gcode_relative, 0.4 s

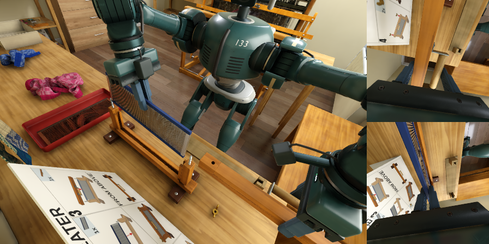R 532 -3 258, 0 28 -96, -100 3 1, 8. L 536 378 220, 1 -1 -100, -100 3 -1, 63. Base. Camera 753 252 537, -60 -37 -71, -60 79 9

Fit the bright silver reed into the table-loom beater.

T1 G91 G1 X-0.5 Y-0.4 Z-6.0 A0.0 B0.0 C0.0 S0.1
T2 G91 G1 X0.0 Y0.0 Z0.0 A0.0 B0.0 C0.0 S53.5
